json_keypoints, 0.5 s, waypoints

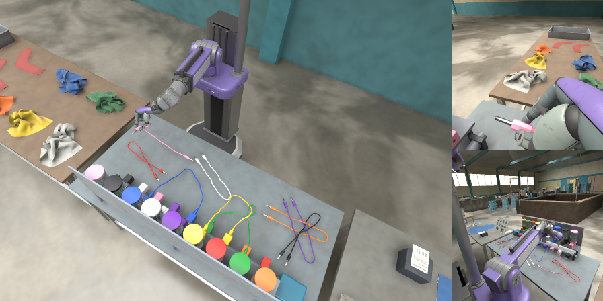R 668 26 332, 62 2 -79, 5 -100 1, 0, tips 16 39 122, 16 62 122, 7 33 70, -8 28 64, -17 31 56. Base. Camera 1132 762 1309, -50 -26 -83, -53 84 6
{"arm": {"points": [594.0, 22.8, 426.4, 667.6, 35.7, 332.0, 668.5, 15.7, 332.1], "thumb": [15.7, 38.6, 121.5], "index": [15.8, 61.6, 122.1], "middle": [6.7, 32.8, 70.1], "ring": [-7.6, 28.3, 64.1], "little": [-16.8, 31.1, 56.3]}, "base": [0.0, 0.0, 0.000]}

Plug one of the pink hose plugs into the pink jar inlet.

{"arm": {"points": [702.9, 22.2, 298.4, 770.1, 35.0, 199.3, 771.1, 15.0, 199.4], "thumb": [20.1, 70.7, 102.6], "index": [22.8, 26.7, 106.1], "middle": [6.7, 32.9, 69.7], "ring": [-7.8, 28.4, 62.7], "little": [-16.1, 30.7, 57.5]}, "base": [0.0, -0.1, 0.000]}
